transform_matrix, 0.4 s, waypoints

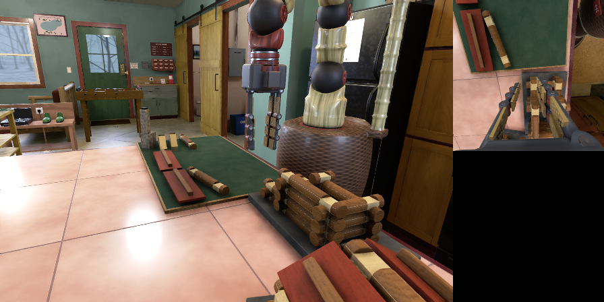R 578 120 160, 1 1 -100, -93 37 0, 39. Camera 1075 524 331, -66 -69 -30, -73 68 1
matrix: -0.373 -0.928 0.008 0.578 -0.928 0.374 0.013 0.120 -0.015 -0.003 -1.000 0.160; gripper: 0.039

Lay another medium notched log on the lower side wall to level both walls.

matrix: -0.356 -0.934 0.004 0.537 -0.934 0.356 0.001 -0.023 -0.002 -0.003 -1.000 0.160
